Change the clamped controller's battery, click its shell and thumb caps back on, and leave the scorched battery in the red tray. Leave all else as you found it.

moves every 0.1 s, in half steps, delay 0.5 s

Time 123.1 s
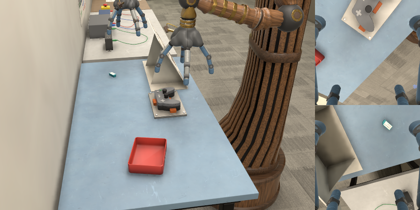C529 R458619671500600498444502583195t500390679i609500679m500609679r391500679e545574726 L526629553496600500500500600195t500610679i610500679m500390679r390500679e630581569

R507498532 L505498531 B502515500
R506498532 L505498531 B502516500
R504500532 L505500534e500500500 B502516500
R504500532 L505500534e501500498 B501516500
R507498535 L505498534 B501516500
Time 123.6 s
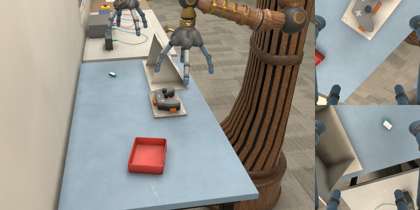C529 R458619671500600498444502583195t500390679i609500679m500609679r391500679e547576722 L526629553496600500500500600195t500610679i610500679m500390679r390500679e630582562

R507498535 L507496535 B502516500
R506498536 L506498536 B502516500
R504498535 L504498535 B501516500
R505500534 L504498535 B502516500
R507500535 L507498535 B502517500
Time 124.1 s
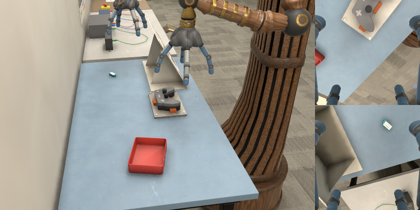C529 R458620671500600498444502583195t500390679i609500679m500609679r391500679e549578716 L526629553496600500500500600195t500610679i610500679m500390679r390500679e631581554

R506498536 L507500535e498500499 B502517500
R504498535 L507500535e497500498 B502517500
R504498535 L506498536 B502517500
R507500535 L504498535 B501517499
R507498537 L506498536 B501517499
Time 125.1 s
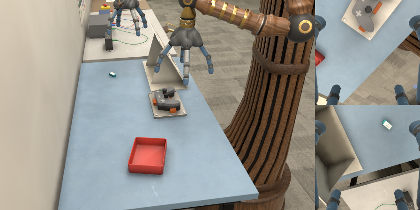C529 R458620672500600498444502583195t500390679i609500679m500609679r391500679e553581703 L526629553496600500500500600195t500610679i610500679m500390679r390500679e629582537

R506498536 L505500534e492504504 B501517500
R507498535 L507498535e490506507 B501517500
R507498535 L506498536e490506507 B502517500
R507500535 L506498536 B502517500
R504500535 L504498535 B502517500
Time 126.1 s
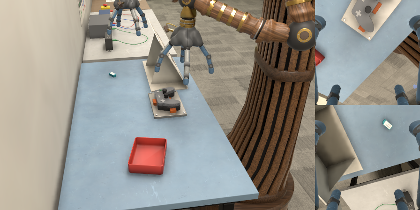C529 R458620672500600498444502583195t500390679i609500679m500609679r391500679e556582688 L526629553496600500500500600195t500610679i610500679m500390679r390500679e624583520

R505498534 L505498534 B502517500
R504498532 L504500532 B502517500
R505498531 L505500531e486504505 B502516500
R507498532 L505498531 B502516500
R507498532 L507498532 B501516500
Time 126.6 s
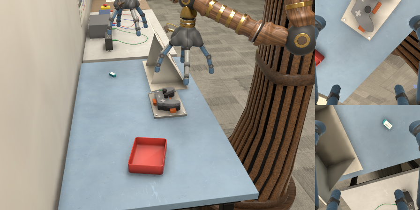C529 R458619672500600498444502583195t500390679i609500679m500609679r391500679e557583682 L526629553496600500500500600195t500610679i610500679m500390679r390500679e621585513

R506498529 L507500532 B501515500
R506498529 L508500530 B502515500
R507500532 L506498529 B502515500
R505500531 L503500530 B501515500
R504498528 L503500530 B501515500
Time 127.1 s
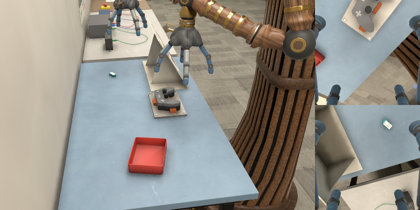C529 R458619672500600498444502583195t500390679i609500679m500609679r391500679e557583675 L526629553496600500500500600195t500610679i610500679m500390679r390500679e617586506

R504498528 L504498528 B502514500
R506498526 L507498527 B502514500
R504498528 L504500528 B501514500
R506498526 L504500525 B501514499
R506498526 L506498526e485504507 B501513500
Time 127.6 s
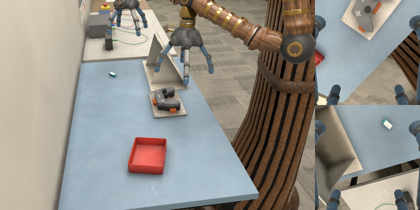C529 R458620672500600498444502583195t500390679i609500679m500609679r391500679e557583668 L526629553496600500500500600195t500610679i610500679m500390679r390500679e614587500

R506498526 L506498526 B501513500
R504498525 L505500524 B502513500
R505498524 L505500524 B502513500
R504498522 L504498522 B501512500
R505498521 L504498522 B501512500
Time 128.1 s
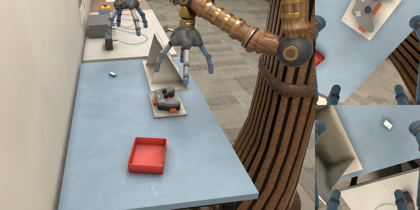C529 R459620672500600498444502583195t500390679i609500679m500609679r391500679e557583662 L526629553496600500500500600195t500610679i610500679m500390679r390500679e610589496

R506498522 L506500522 B501511500
R505498521 L506500522 B501511500
R505498521 L505498521 B501511500
R505498521 L503498520 B501511500
R504498518 L504500518 B501510500
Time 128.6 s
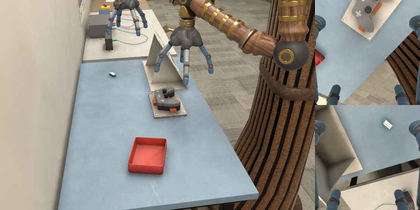C529 R458620672500600498444502583195t500390679i609500679m500609679r391500679e556582656 L526629553496600500500500600195t500610679i610500679m500390679r390500679e606590491

R505498516 L504500518 B501510500
R505498516 L504498518 B501509500
R504498515 L505498516 B501509500
R504498515 L504500515 B501508500
R504498515 L502500514 B501508500
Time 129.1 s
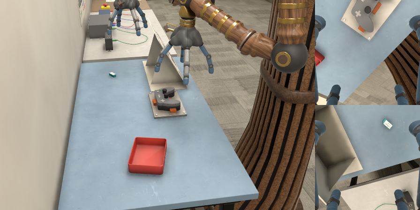C529 R458620672500600498444502583195t500390679i609500679m500609679r391500679e556582653 L526629553496600500500500600195t500610679i610500679m500390679r390500679e603590488

R502498514 L503498512 B501508500
R503498512 L503498512 B501508500
R505496511 L505500511 B501507500
R505496511e499496514 L505500511 B500506500
R503498512 L503498512 B500506500
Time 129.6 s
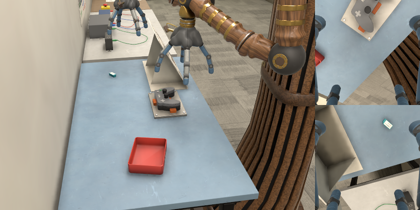C529 R458620672500600498445502583195t500390679i609500679m500609679r391500679e555582649 L526629554496600500500500600195t500610679i610500679m500390679r390500679e601591486

R503498512 L505498511 B501506500
R503498507 L504500508 B501505500
R502498504 L501500506 B500505500
R504498505 L503498507 B500504500
R504496505 L504498505 B501504500
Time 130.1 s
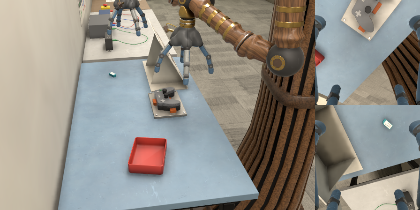C529 R458620672500600498444501583195t500390679i609500679m500609679r391500679e555581647 L526629553496600500500500600195t500610679i610500679m500390679r390500679e599591484

R504498505 L504498505 B501504500
R502498504 L502500504 B500503499
R503498502 L502500504 B500502500
R503498502 B500502500
R503498502 L504498501
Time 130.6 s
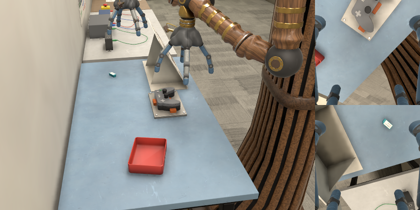C529 R458620672500600498445502583195t500390679i609500679m500609679r391500679e554581646 L526629553496600500500500600195t500610679i610500679m500390679r390500679e598591483

L503498500 B500501500
hold
L501500498
hold
hold
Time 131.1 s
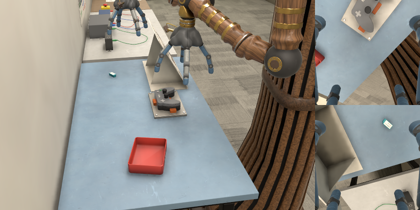C529 R458620672500600498445502583195t500390679i609500679m500609679r391500679e554581644 L526629553496600500501500600195t500610679i610500679m500390679r390500679e597592482

hold
Li505500498r495500498
Li517500493r483500493
Li520500490r480500490
Li523500487r477500487
Li516500489r484500489
Li514500490r486500490
Li511500491r489500491
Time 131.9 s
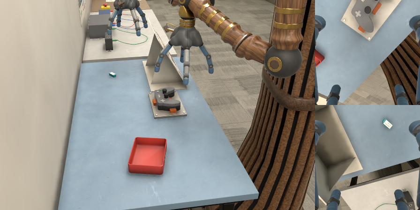C529 R458620672500600498445502583195t500390679i609500679m500609679r391500679e554581644 L526629554496600500500500600195t500610679i610500679m500390679r390500679e597592482

hold
Lt500498500m500502500
R501500496 L501500498500502500500t500492500m500508500
R496502492499498502500 L500502500500504500500t500488500m500512500
R489506487494496505500 L498506503500506500500t500489500m500511500
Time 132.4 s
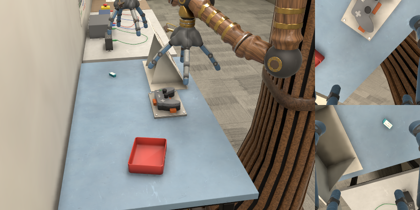C529 R458620672500600498445502583195t500390679i609500679m500609679r391500679e554581644 L526629553496600500500500600195t500610679i640500662m500390679r360500662e597592482

R486510482491496509500 L495508506500510500500t500492500m500511500
R482514477486494512500 L494510508500514500500t500494500m500511500
R477518474483490517500 L494512508500518500500t500495500m500511500
R474522471479488522500 L494514508500522500500t500494500m500511500
R474522471477486525500 L493514510500524500500t500493500m500511500
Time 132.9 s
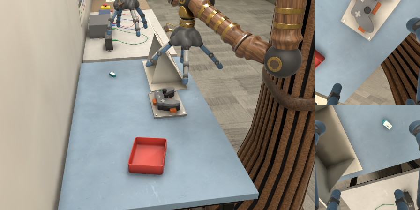C529 R458620671499600498444502583195t500390679i609500679m500609679r391500679e554580644 L526629554496600500502500600185t500602679i646500657m500398679r354500657e597592482

R473522473476486527500 L490514510500526500500t500493500m500511500
R473522473477488528500 L490514510500528500500t500492500m500512500
R474522471480488525500 L493514510500530500500t500492500m500512500
R474518471484490523500 L493514510500530500500t500492500m500512500
R476514475486492519500 L493512510500530500500t500492500m500512500
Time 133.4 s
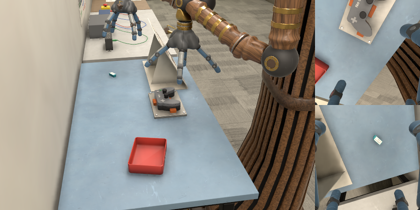C529 R451625665487598483437506578195t500390679i609500679m500609679r391500679e556582643 L523632556497600500518501598157t500591679i646500657m500414679r354500657e595592484

R482512477489494515500 L494512508500530500500t500492500m500512500
R487506483493498510500 L494512508500530500500t500492500m500512500
R494502488 L494512508500528500500t500489500m500512500
R499500494500500503500 L493512510500528500500t500488500m500513500
L491512509500530500500t500488500m500513500
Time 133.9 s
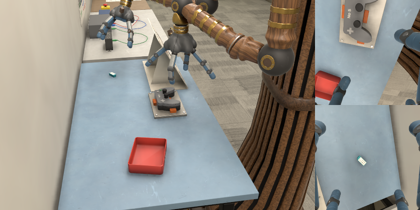C529 R442631657469587462427504568195t500390679i609500679m500609679r391500679e558583641 L520637560498600500544501590127t500579679i646500657m500432679r354500657e593592487

L493512507500530500500t500487500m500513500
L493512510500528500500t500487500m500513500
L493514510500528500500t500487500m500513500
L493514510500530500500t500487500m500512500
L493512510500530500500t500487499m500506499
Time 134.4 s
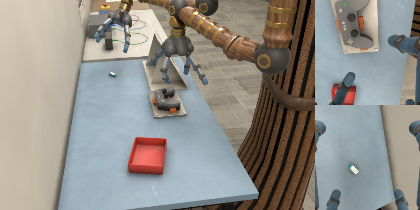C529 R438634653464582456425503566195t500390679i609500679m500609679r391500679e558583641 L518641563498600500568501573095t500564679i646500657m500449679r354500657e591592490

L492512511500530500500t500487499m500504499
L492514511500528500500t500493499m500502499
L492512511500526500500t500495497i498500502m500512495r502500502
L492512511500522500500t500500501i501500500m500501500r499500500
L490510510500518500500t500497501
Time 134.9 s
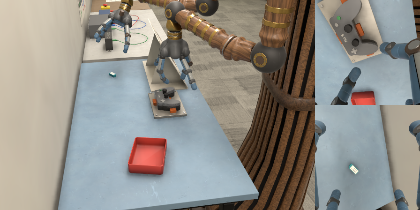C529 R438634653464582456425502566195t500390679i609500679m500609679r391500679e559583641 L516645566499600500587501550057t500544679i646500657m500468680r354500657e589592493

L493508507500516500500t500499502
L495506506502512501500t500496500
L496506505502508501500t500492496i496500503m500513494r504500503
L498502503500506500500t500498500i499500501m500499500r501500501
Lm500498501
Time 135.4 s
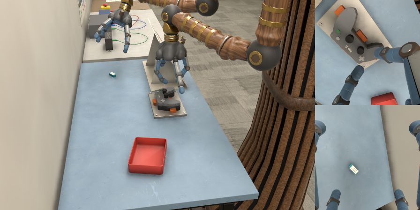C529 R438634653464582456425502566195t500390679i609500679m500609679r391500679e559583641 L513649570500600500597500525034t500531677i645500658m500477676r355500658e586592497

hold
L503500500
hold
hold
hold
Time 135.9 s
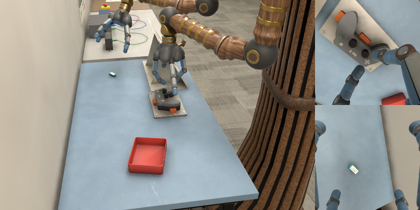C529 R438634653464582456425502566195t500390679i609500679m500609679r391500679e559583641 L511651572500600500599500514029t500526677i645500658m500478676r355500658e585592500

R502496497 L502498497
R504494495 L504498495
L504498495
hold
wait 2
Ri505500498r496500498
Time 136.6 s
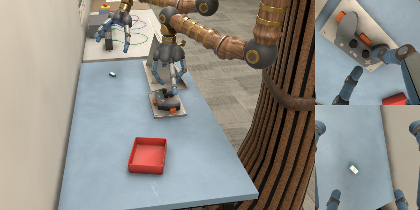C529 R438634653464582456425502566195t500390679i609500679m500609679r391500679e559583641 L511651573500600500599500514035t500528679i646500658m500473679r354500658e585592500

Ri515500494r485500494
Ri526500487r474500487
Ri530500482r474500486
Ri523500484r481500487
Ri512500490r487500490
Rr492500493
Ri502500498
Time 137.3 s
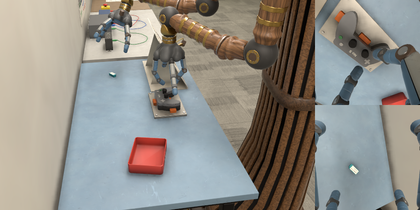C529 R438633653464582456425502566195t500390679i614500677m500609679r386500677e559583640 L511651572500600499599500514035t500528679i646500658m500473679r354500658e585592499

Rt500502500m500499500
Rt500507500m500493500 L498502496
Rt500512500m500488500 L491508491
Rt500511500m500489500 L488522489
Rt500509500m500489500 L487538491503498500500
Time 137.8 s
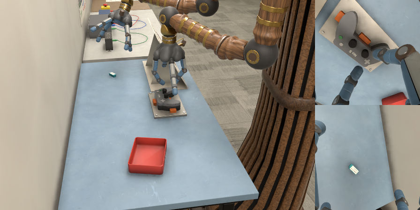C529 R438633653464582456425502566195t500390679i644500659m500609679r355500659e559583640 L511651572500600500599500514035t500528679i646500658m500473679r354500658e585592499

Rt500506500m500489500 L492548494
Rt500505500m500489500 L501550496
Rt500505500m500489500 L502538497
Rt500507500m500489500 L502524497
Rt500507500m500489500 L503510500
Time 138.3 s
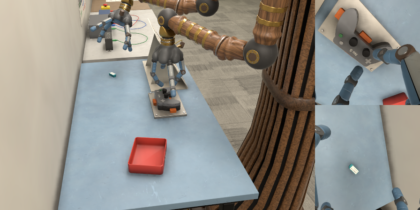C529 R438633653464582456425502566177t500402679i646500657m500598679r357500661e559583640 L509653571500600499599500514035t500528679i646500658m500473679r354500658e585592500

Rt500508500m500489500
Rt500508500m500489500
Rt500508500m500489500 L502500497
Rt500508500m500488500
Rt500508500m500488500 L501498498
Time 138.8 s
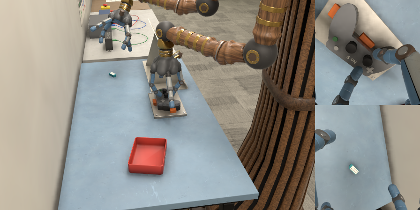C529 R438633653464582456425502566149t500413679i646500657m500581679r357500661e559583640 L508665570500600500599499515035t500528679i646500658m500473679r354500658e584592499

Rt500508500m500488500
Rt500510500m500487500 L500498500
Rt500511500m500487500
Rt500512499m500487495 L501498498
Rt500512500m500487490
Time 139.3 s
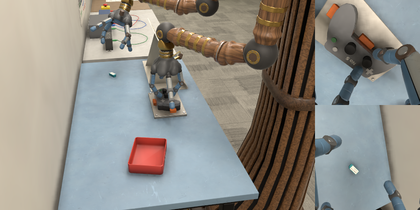C529 R438633653464582456425502566123t500424679i646500657m500566679r357500661e559583640 L508665570500600501599500515035t500528679i646500658m500473679r354500658e585592499

Rt500512500m500489488
Rt500512500m500488488
Rt500513493m500489492
Rt500513489m500490496
Rt500511487m500497499
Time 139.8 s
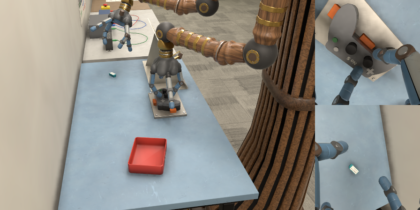C529 R438633653464582456425502566085t500441679i646500657m500545677r357500661e559583640 L507665571500600501599500515035t500528679i646500658m500473679r354500658e584592500

Rt500511490m500497500
Rt500510494
hold
Rt500501501i499500501m500497498 Lt500495500m500504500
Rt500500499i495500504m500488493r499500499
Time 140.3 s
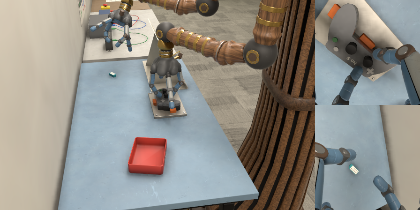C529 R438633653464582456425502566051t500459673i646500657m500529663r357500661e559583640 L508665571500600501599500515035t500528679i646500658m500473679r354500658e584592499

Rt500496500i499500500m500500499r497500497 Lt500495500m500505500
Rt500502499i501500499m500503502 Lt500495500m500505500
Rt500503500r495500496 Lt500495500m500505500
Rm500503502 Lt500495500m500505500
Lt500495500m500505500
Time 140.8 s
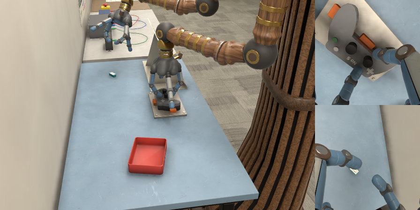C529 R438633653464582456425502566035t500472663i646500657m500526663r357500661e559583640 L508665571500600501599500515034t500527679i646500658m500473679r354500658e584592499

Lt500500499m500505500
Lt500495497m500506497
Lt500483490i497500502m500523486r503500502
Lt500472482i494500506m500536472r506500506
Lt500469478i492500506m500541466r508500506
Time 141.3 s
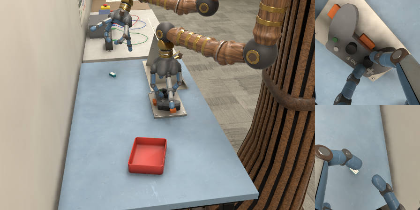C529 R438633653464582456425502566033t500473663i646500657m500526663r355500659e559583640 L508665571500600501599500515019t500519679i646500658m500480679r354500658e584592499

L502494497t500470479i492500506r508500506
L502482497i492500506m500540467r508500506
L498470496i492500505r508500505
L491462491i492500505r508500505
L473464483i492500505r508500505
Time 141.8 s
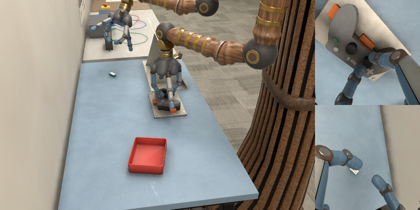C529 R438633653464582456425502566033t500474663i646500657m500526663r354500657e559583640 L508665571500600501599500515013t500517678i642500661m500484678r358500661e584592499

L448480470i492500505r508500505
L426502459i492500505r508500505
L414518452i491500504r509500504
L415534451499500502500i492500504r508500504
L421548455e461490536
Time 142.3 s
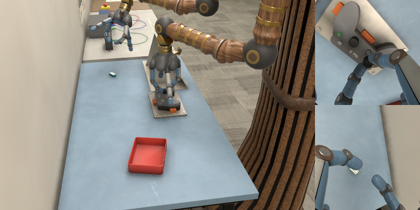C529 R438633653464582456425502566033t500474663i646500657m500526663r354500657e559583640 L506658569500600501599500515013t500516678i630500669m500484678r370500669e584592499

L438560463
L464566479
L482558487
L497540493
L502520497
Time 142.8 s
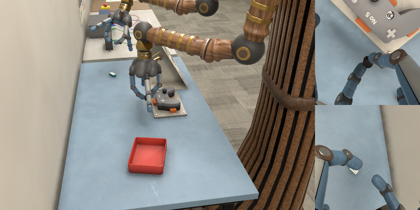C529 R438633653464582456425502566033t500474663i646500657m500526663r354500657e559583640 L484663558501600500599499515013t500516678i618500676m500484678r382500676e576590506

hold
L503500500
L501500498
hold
hold
